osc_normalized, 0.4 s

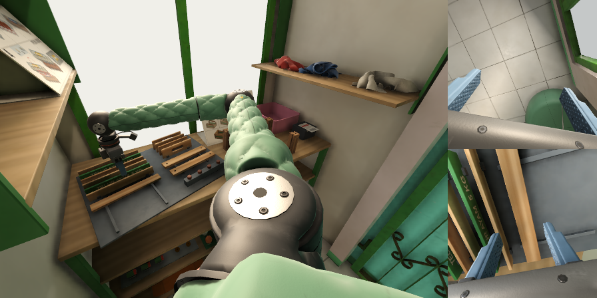R 677 -515 155, -1 0 -100, -87 50 1, 58. L 458 467 50, 6 16 -98, 25 -96 -15, 110. Base. Head -72 34. Camera 87 -84 661, 26 -79 -56, -95 -31 1

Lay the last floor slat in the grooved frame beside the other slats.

[0.006, 0.013, -0.094, 0.002, -0.006, 0.001, -0.05, -0.004, -0.003, 0.003, 0.000, 0.000, 0.000, -1.00, 0.000, 0.000, 0.000, 0.000, 0.000]
